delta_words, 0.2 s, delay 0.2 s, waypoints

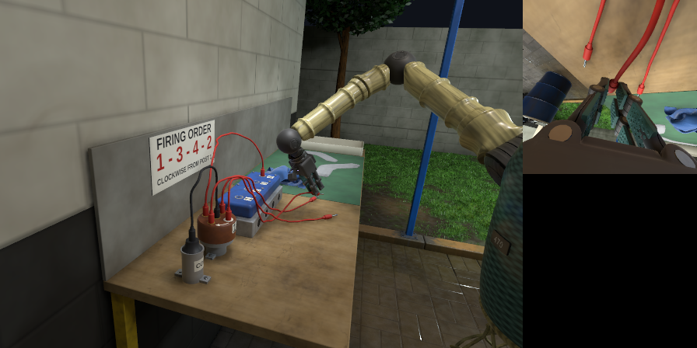R 228 412 1153, 52 81 28, -52 5 85, 15. Camera 520, 2 31 95, 100 -5 0

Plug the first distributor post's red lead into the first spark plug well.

R left 61 up 65 near 29 tipnear 14 ccw 5 tipleft 17 close 15
